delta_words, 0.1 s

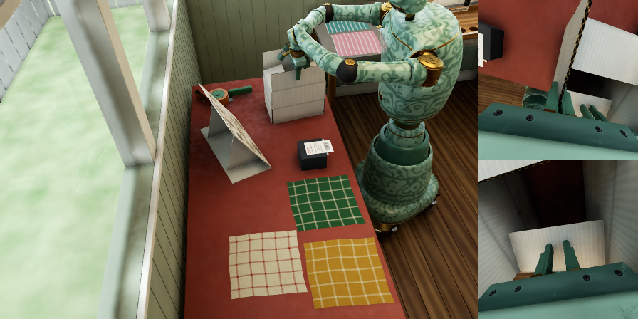R 206 1157 1762, 9 99 -12, -18 14 97, 21. L 148 1101 1638, -1 100 3, -18 -3 98, 3. Base. Camera 1353, -8 70 71, 99 11 0

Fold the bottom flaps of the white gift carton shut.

R right 2 down 7 tipaway 0 close 1 L right 0 tipaway 0 close 3 B500500500
